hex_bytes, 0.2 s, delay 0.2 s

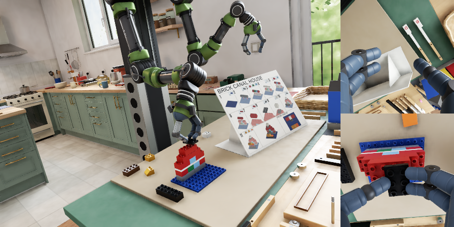R 13 327 825, 0 100 0, 71 0 70, 18, tips 0 -17 129, 12 18 130, -12 18 131. L 443 90 1367, 0 100 0, 100 0 5, 46, tips 0 32 146, 12 -30 146, -12 -31 147. Base. Camera 467, -4 25 97, 99 17 0

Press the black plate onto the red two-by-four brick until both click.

800800800800800800F9A8008008008008008008008008008068007FF800800800A39800800800800800800800800800800800800
